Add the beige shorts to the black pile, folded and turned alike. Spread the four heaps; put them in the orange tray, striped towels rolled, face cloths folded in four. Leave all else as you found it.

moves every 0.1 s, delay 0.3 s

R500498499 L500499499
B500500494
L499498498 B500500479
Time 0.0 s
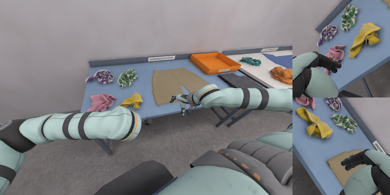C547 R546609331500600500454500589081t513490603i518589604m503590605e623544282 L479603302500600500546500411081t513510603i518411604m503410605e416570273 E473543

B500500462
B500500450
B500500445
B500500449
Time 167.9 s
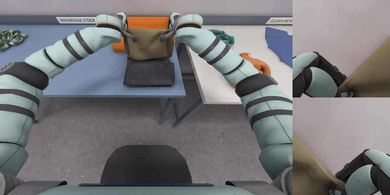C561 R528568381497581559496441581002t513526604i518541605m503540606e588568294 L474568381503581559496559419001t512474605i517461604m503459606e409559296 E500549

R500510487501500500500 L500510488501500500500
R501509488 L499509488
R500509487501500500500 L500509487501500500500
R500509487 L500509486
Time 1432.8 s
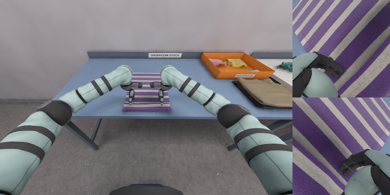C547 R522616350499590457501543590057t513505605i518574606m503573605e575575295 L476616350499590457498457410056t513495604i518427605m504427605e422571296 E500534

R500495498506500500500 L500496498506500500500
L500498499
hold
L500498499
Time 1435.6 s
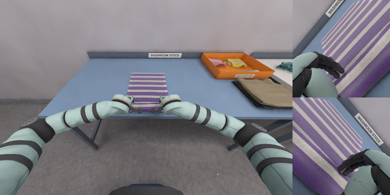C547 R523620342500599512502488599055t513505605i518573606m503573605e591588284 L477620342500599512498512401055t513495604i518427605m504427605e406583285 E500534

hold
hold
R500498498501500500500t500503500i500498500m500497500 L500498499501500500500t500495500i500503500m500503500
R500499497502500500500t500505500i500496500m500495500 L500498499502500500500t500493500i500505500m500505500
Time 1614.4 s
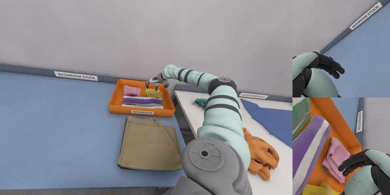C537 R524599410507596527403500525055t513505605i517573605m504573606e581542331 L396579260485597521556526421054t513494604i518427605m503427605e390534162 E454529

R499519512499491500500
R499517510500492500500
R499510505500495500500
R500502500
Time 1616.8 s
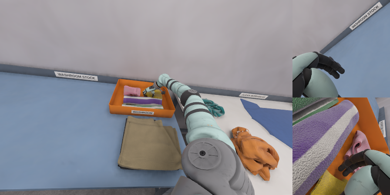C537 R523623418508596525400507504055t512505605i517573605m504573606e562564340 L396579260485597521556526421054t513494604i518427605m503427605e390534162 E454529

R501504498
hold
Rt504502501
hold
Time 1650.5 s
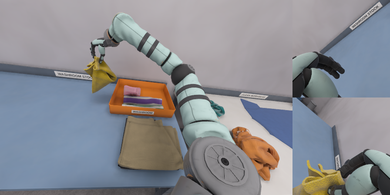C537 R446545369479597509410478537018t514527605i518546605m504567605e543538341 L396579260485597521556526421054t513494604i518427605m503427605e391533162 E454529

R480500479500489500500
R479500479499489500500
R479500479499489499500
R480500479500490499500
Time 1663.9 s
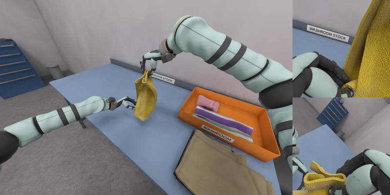C538 R501546348484598514427479565017t512527605i518546604m504567605e587535297 L485600354586550487485500401021t513476604i518444605m503442606e398570279 E494526

L495496500t500499500
L492494500i500501500
L486491501
L480488502e494497496
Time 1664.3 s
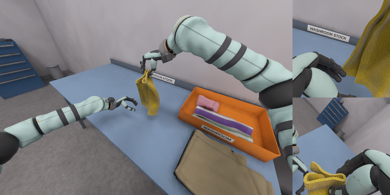C538 R501546348484598514427479565017t512527605i518546604m504567605e587535297 L484600354586550487485500401037t513485605i517436605m503436605e398571278 E494526

L479486501
L479485501
L480486502
L480486503
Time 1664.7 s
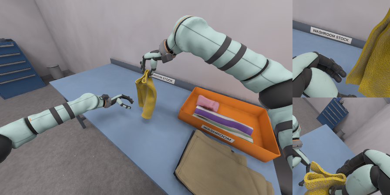C538 R501546348484598514427479565017t512527605i518546604m504567605e587535297 L478597355586550487485500401036t513485605i517437605m503437605e396570277 E494526

L480486502
L481487501
L489492500
hold
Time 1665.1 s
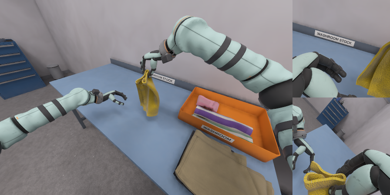C538 R501546348484598514427479565017t512527605i518546604m504567605e587535297 L468591357586550487485500401036t513485605i517437605m503437605e392568274 E494526

L500498499
hold
L501498499
hold
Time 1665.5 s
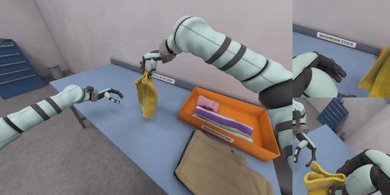C538 R501546348484598514427479565017t512527605i518546604m504567605e587535298 L463588357586550487485500401036t513485605i517437605m503437605e391567273 E494526

hold
hold
hold
hold
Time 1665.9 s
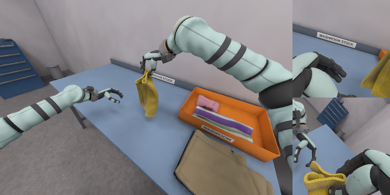C538 R501546348484598514427479565017t512527605i518546604m504567605e587535298 L463588357586550487485500401036t513485605i517437605m503437605e391567273 E494526

hold
hold
hold
hold
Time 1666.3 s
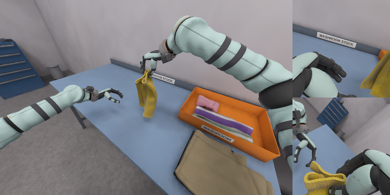C538 R501546348484598514427479565017t512527605i518546604m504567605e587535297 L463588357586550487485500401036t513485605i517437605m503437605e391567273 E494526

hold
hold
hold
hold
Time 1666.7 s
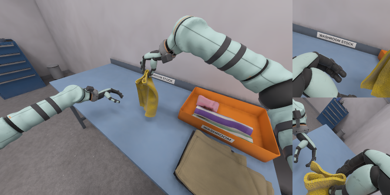C538 R501546348484598514427479565017t512527605i518546604m504567605e587535298 L463588357586550487485500401036t513485605i517437605m503437605e391567273 E494526

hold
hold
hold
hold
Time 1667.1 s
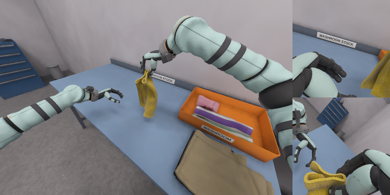C538 R501546348484598514427479565017t512527605i518546604m504567605e587535298 L463588357586550487485500401036t513485605i517437605m503437605e391567273 E494526

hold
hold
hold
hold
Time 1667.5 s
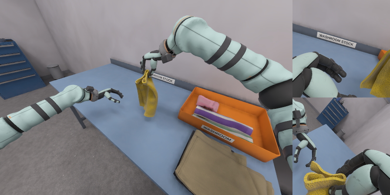C538 R501546348484598514427479565017t512527605i518546604m504567605e587535298 L463588357586550487485500401036t513485605i517437605m503437605e391567273 E494526

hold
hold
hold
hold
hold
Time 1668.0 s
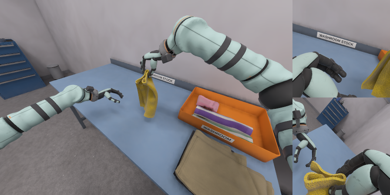C538 R501546348484598514427479565017t512527605i518546604m504567605e587535298 L463588357586550487485500401036t513485605i517437605m503437605e391567273 E494526

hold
R499499500500506500500 L497497497502500503500
R497501502501511500500 L493495496503500505500
R496501502501513500500 L491493495503499506500
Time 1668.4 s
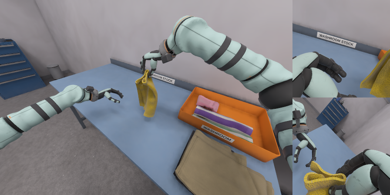C538 R501546348484598514427479565017t512527605i518546604m504567605e587535298 L463588357586550487485500401036t513485605i517437605m503437605e391567273 E494526

R496501502500513500500 L492493495503499506500
R496501502501513500500 L493494495503500506500
R496502502501513500500i499496499 L492494495503500506500
R496502503501513500500 L492494495503500506500
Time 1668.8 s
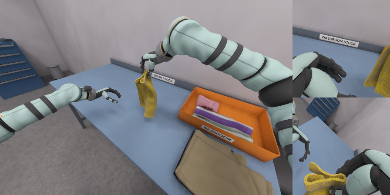C538 R500547350487598516438479576017t512527605i518546604m504567605e586533298 L460587356582557490486503401036t513485605i517437605m503437605e388565271 E494526

R496502503500512500500 L493494495503500506500
R496501502500512500500 L493494495503500506500
R497501502501513500500 L492494495502499506500
R496501502501513500500 L493494495502499506500
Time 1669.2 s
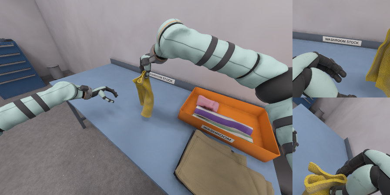C538 R498549352490598519454478586016t511527605i518545605m504567605e582531298 L456585355576564493486506401036t513485605i517437605m503437605e386560269 E494526

R497502502501513500500 L493494495503500506500
R496502502501513500500 L493494495503500506500e498490498
R496502503500513500500 L492494495503499507500
R496502503500513500500 L491495494504500508500
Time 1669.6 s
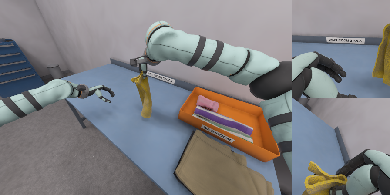C538 R496550353494598521472478593016t511528605i518545605m504567605e576528299 L453584353570571496486508401036t513485605i517437605m503437605e383556267 E494526

R496503503501513500500 L490495493504500508500
R495503503501513500500 L490495492504499509500
R495503503501512500500 L490495491504499509500
R496503503501512500500 L489495492505500509500
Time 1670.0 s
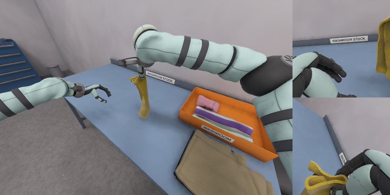C538 R494552355498598522492478597016t510528605i518545604m504567605e569525300 L448582351562578501485512402036t513485605i517437605m503437605e381551264 E494526

R496504503501513500500 L489495492505500509500
R495503504501513500500 L490495492504499509500
R495503504500513500500 L490495492504499509500
R496504503500513499500 L490495492504499509500
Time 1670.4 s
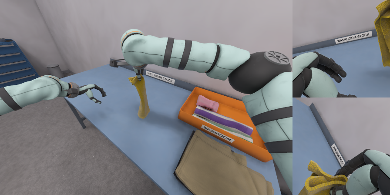C538 R492554357503597523511477597016t510528605i518545604m504567605e561523300 L442581348551586507484517403036t513485605i517437605m503437605e378547260 E494526

R496503503501513499500 L490495492504499509500
R495503503501512500500 L490495492504500510500
R495504503501512500500 L490496492504500510500
R496504504501513500500 L490496492504499509500
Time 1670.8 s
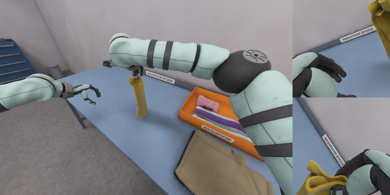C538 R489557360508597522530477593016t510528605i518545604m504567605e550523299 L437580345538591514484522404036t513485605i517437605m503437605e376543255 E494526

R496503503501512500500 L491496492504499508500
R498501501501507500500 L495497495503500505500
hold
L502498499
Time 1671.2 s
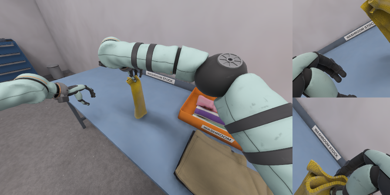C538 R487559362512597520547476585016t510528605i518545604m504567605e539524298 L431579343525595520481525405036t513485605i517437605m503437605e375541251 E494526

hold
hold
hold
hold
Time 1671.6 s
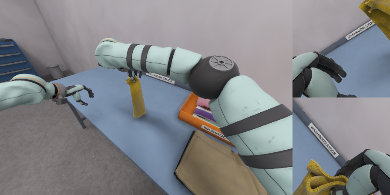C538 R487559362513597521551476583016t510528605i518545604m504567605e535525297 L430579342522595522480526406036t513485605i517437605m503437605e374540249 E494526

hold
hold
hold
hold
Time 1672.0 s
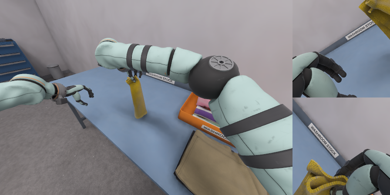C538 R487559362513597521551475583016t510528605i518545604m504567605e536525297 L430579342522595522480526406036t513485605i517437605m503437605e374540249 E494526

hold
hold
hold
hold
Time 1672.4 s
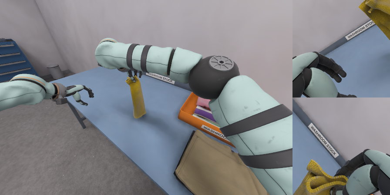C538 R487559362513597521551475583016t510528605i518545604m504567605e535525297 L430579342522595522480526406036t513485605i517437605m503437605e374540249 E494526

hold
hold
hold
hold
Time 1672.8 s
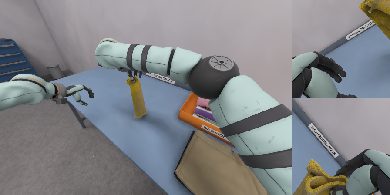C538 R487559362513597521551475583016t510528605i518545604m504567605e535525297 L430579342522595522480526406036t513485605i517437605m503437605e374540249 E494526

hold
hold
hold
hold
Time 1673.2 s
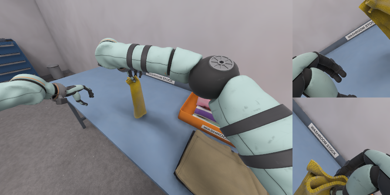C538 R487559362513597521551475583016t510528605i518545604m504567605e535525297 L430579342522595522480526406036t513485605i517437605m503437605e374540249 E494526

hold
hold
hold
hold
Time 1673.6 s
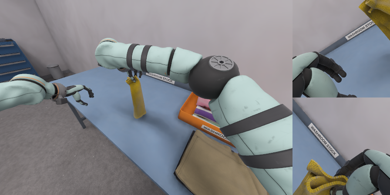C538 R487559362513597521551475583016t510528605i518545604m504567605e535525297 L430579342522595522480526406036t513485605i517437605m503437605e374540249 E494526

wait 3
L488497490499497502500
L476496481498494504500
L471496478498493504500
L471496479498492504500
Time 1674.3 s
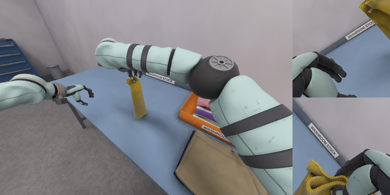C538 R487559362513597521551475583016t510528605i518545604m504567605e535525297 L430579341522595522481526405036t513485605i517437605m503437605e374540249 E494526

L472497480498492504500
L472497480498493504500
L472496480498493504500
L472496479498493504500
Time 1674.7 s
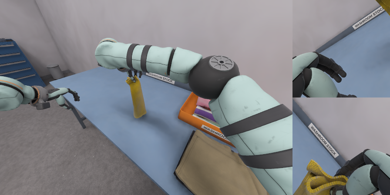C538 R487559362513597521550475583016t510528605i518545604m504567605e536525297 L416578333514597521491523403036t513485605i517437605m503437605e371537238 E494526

L472496479498493504500
L471496479498493504500
L471496480498493504500
L474497481498493504500
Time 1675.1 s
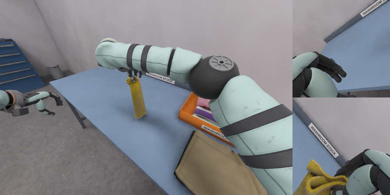C538 R487559362513597521551475583016t510528605i518545604m504567605e536525297 L403577324506598520500520402036t513485605i517437605m503437605e370533226 E494526

L485497488
L496498496
hold
hold
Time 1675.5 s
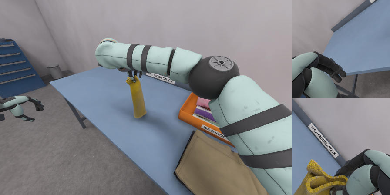C538 R487559363513597521551475583016t510528605i518545604m504567605e536525298 L390576316499598518509518402036t513485605i517437605m503437605e370530215 E494526

hold
hold
R502498498 B500501500
R502498498 B501501499
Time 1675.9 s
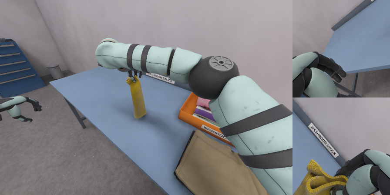C538 R487560363513597521551476583016t510528605i518545604m504567605e536525297 L390576315499598517509517402036t513485605i517437605m503437605e371529214 E494526

R502498497 B501502499
B501503499
R503498497 B502503498
R503498496 B502503498
